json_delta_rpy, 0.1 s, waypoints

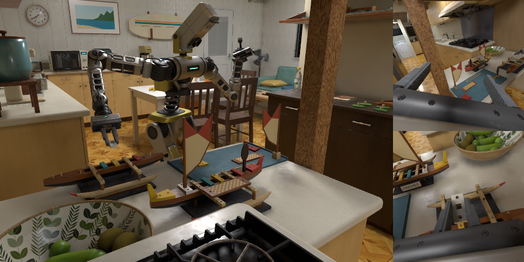R 194 -662 922, 73 -36 -57, -44 -90 0, 25. L 310 239 1211, 57 -82 -7, -77 -50 -38, 110. Base. Camera 1042 -1322 1276, -54 79 -29, 82 57 0

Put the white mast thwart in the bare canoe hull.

{"right": {"position": {"x": -50.5, "y": -57.8, "z": -11.0}, "rotation": {"roll": 0.1, "pitch": 0.1, "yaw": -0.5}, "grip": 0.00}, "left": {"position": {"x": 0.7, "y": -1.0, "z": -0.2}}}
